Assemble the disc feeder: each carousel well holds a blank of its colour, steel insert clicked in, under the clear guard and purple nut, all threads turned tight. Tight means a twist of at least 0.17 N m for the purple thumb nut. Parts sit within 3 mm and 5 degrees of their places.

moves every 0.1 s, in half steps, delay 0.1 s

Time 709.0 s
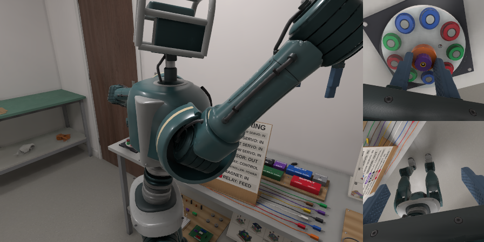C521 R593540404500600500522500402110e558501340 L431662586500600500409500458032e428574520

L500500500500376500500
L500500500500378500500e500498500
L500500500500378500500
L500500500500376500500
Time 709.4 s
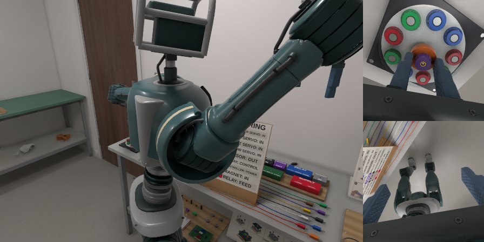C521 R593540404500600500522500402110e558500340 L431662586500600500476500403032e428573520

L500500500500376500500e500498502
L500500500500378498500
L500500500500378498500
L500500500498378500500e503492505
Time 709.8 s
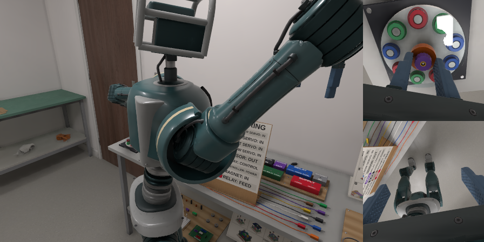C521 R593540404500600500522500402110e558501340 L431662586500600500561500421032e428573520

L500500500498378500500
L502500500500376500500e501494504
L500500500500376502500
L500500500498378500500e502498502
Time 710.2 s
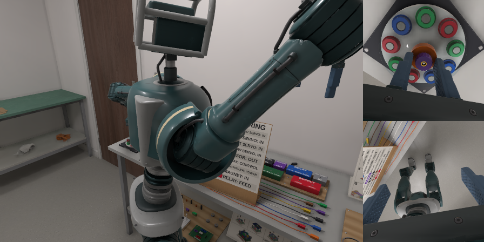C521 R593540404500600500522500402110e558500340 L431662586500600500600500498032e429571521

L500500500498376500500
L500500500500378500500
L500498500500380500500e501490504
L500498500500376500500
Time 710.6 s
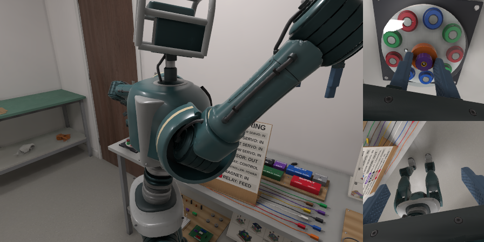C521 R593540404500600500522500402110e558500340 L431662586500600500564500577032e429569522

L500500500498376500500e503494505
L500502500498378500500
L500500500498376500500
L500500500500376500500e503488505
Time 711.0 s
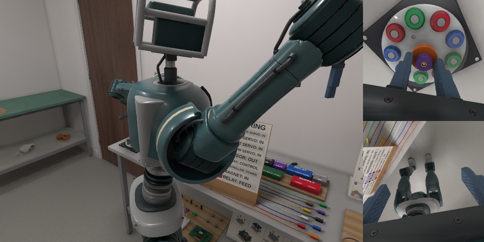C521 R593540404500600500522500402110e558501340 L431662586500600500479500598032e430568523

L500500500500406500500
L500500500500452500500
hold
hold
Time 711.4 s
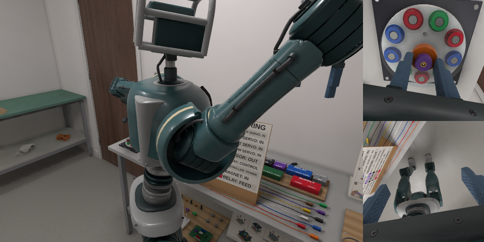C521 R593540404500600500522500402110e558500340 L431662586500600500431500573032e430566524

hold
L500500500500500500468
hold
hold
hold
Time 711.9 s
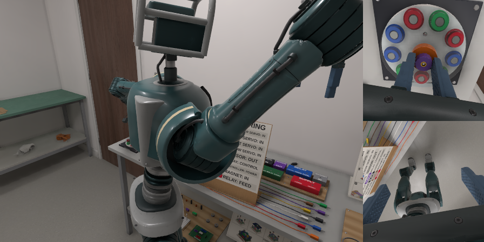C521 R593540404500600500522500402110e558500340 L431662587500600501431500573024e430566524

hold
hold
L500500500498528500500
L500500500500574500500
L500500500500610500500e495514493
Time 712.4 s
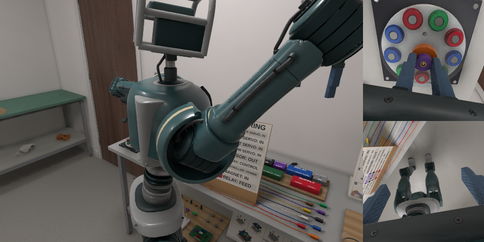C521 R593540404500600500522500402110e558500340 L431662587500600500437500577023e430566524

L500500500500622500500
L500500498500622500500
L500500498500620500500e496510491
L500500498502622500500
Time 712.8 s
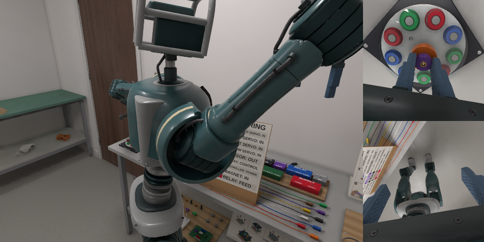C521 R593540404500600500522500402110e558500340 L431662587500600500515500599023e430568523

L500500498502624500500
L500500498502624500500e495510493
L500500498500624500500
L500500498500624500500
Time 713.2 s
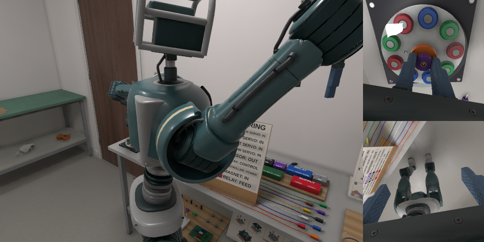C521 R593540404500600500522500402110e558500340 L431662587500600500586500550023e429570522

L500500498500622500500e497508493
L500500498500624498500
L500500498500626500500
L500500498502622500500e495510493
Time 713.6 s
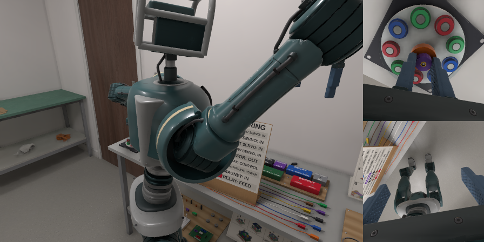C521 R593540404500600500522500402110e558500340 L431662587500600500593500463023e429572521

L500500498500622498500
L498500498500624500500
L498500498500624500500
L498500500500624498500e499506496
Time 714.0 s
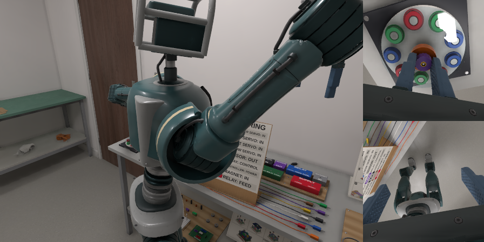C521 R593540404500600500522500402110e558500340 L431662587500600500530500405023e428573520

L500500500500622498500
L500500500502622498500
L498500500502622500500e497506495
L498500500502624500500
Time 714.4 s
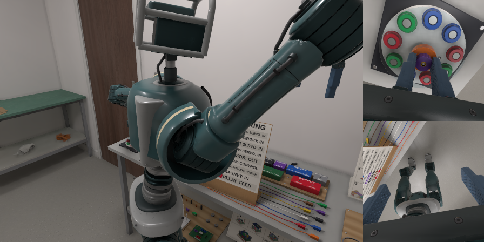C521 R593540404500600500522500402110e558500340 L431662587500600499444499417023e428573520

L500500500502622498500
L500500500502596498500
L500500500500550498500
hold
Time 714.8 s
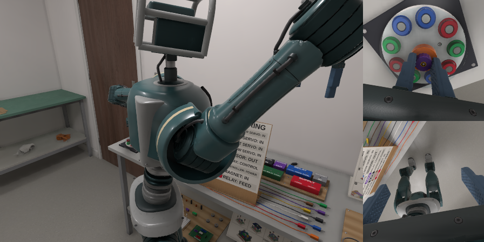C521 R593540404500600500522500402110e558501340 L431662586500600500401500485023e428574520

hold
hold
L500500500500500500510
L500500500500500500509
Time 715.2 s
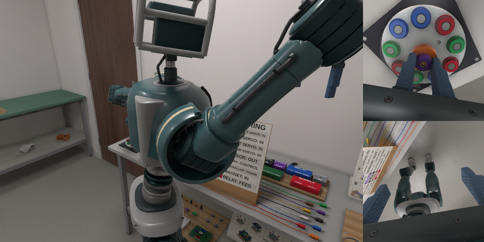C521 R593540404500600500522500402110e558501340 L431662586500600500400500491023e428574520

hold
L500500500500500498500
L500500500500474498500e499506496
L500500500500426500500
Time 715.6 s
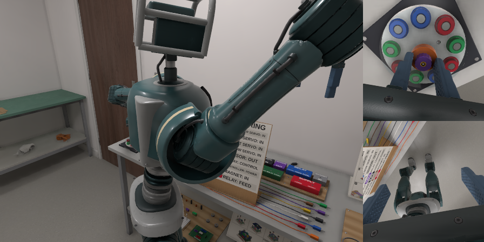C521 R593540404500600500522500402110e558501340 L431662586500600500401500490032e428574520

L500500500500392500500e500500502
L502500500500380500500
L500500500500378500500e500500502
L500500500498378500500
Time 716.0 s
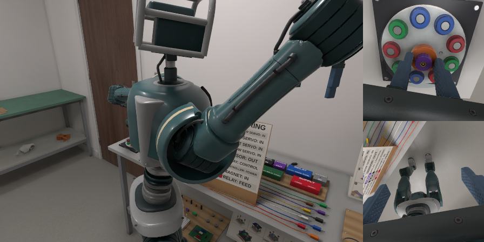C521 R593540404500600500522500402110e558501340 L431662587500600500435500424032e428574520

L500500500498376500500
L500500500500380500500e500496500
L500500500500380500500
L500500500500378500500e500496500
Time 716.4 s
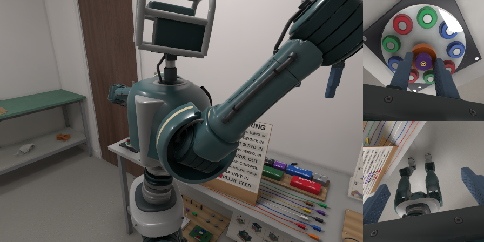C521 R593540404500600500522500402110e558500340 L431662586500600500519500402032e428573520

L500500500500378500500
L502500500500378500500e500500502
L500500500500378500500
L500500500500378500500
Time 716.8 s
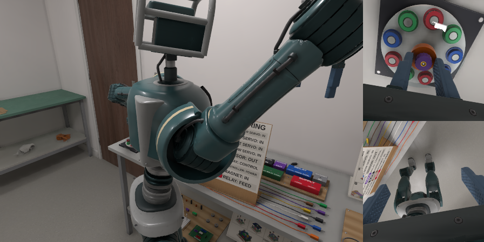C521 R593540404500600500522500402110e558500340 L431662586500600500588500452032e428572520

L500498500498378500500
L500500500498378500500e502494500
L500500500500378500500
L500500500500378500500
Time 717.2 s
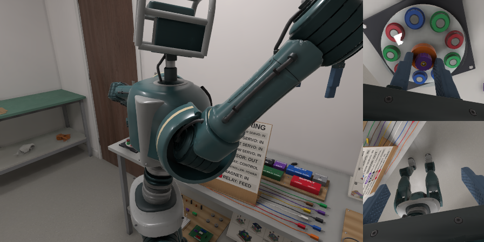C521 R593540404500600500522500402110e558500340 L431662586500600500592500539032e429571521

L500500500498380500500e503494505
L500500500498376500500
L500500500500380500500
L500500500500378500500e503490507
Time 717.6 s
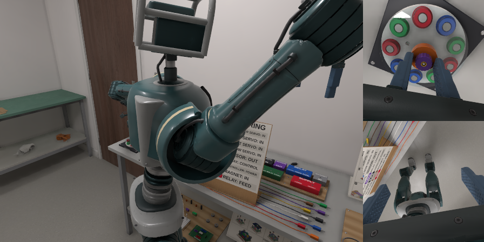C521 R593540404500600500522500402110e558500340 L431662587500600500527500596032e429569522

L500500500498380500500
L500500500498378500500e503496505
L500500500500404500500
L500500500500452500500
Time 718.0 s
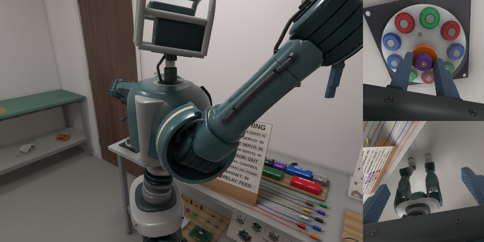C521 R593540404500600500522500402110e558500340 L431662586500600500445500583032e430567523

hold
hold
hold
L500500498500500500468
hold
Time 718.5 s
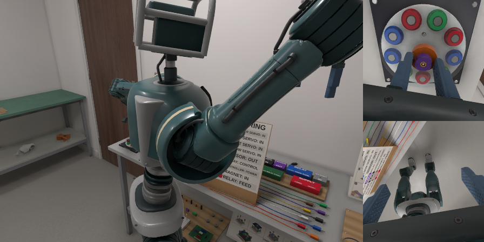C521 R593540404500600500522500402110e558500340 L431662587500600500435500576032e430567524

L500500500
hold
L500500500500528500500
L500500500500574500500
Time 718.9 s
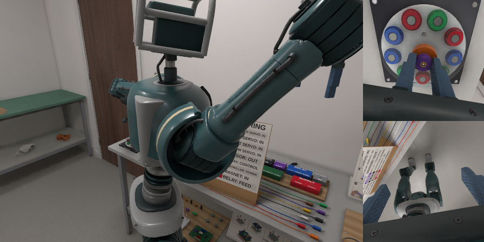C521 R593540404500600500522500402110e558500340 L431662586500600500435500576023e430567524

L500500500500608500500
L500500500500620500500e496514491
L500500500502620500500
L500500498502622500500
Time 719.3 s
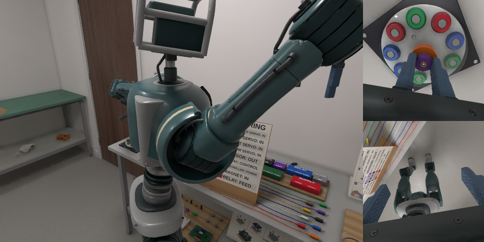C521 R593540404500600500522500402110e558500340 L431662587500600500497500600023e430568523

L500500498502624500500e495508493
L500500498502622500500
L500500498502620498500
L500500498500624498500e496512491
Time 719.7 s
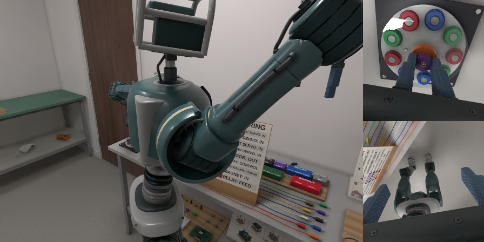C521 R593540404500600500522500402110e558500340 L431662587500600500576501565023e429570522

L500500498500624498500
L500500498500620498500
L500500498500620498500
L500500498500622498500e497510493
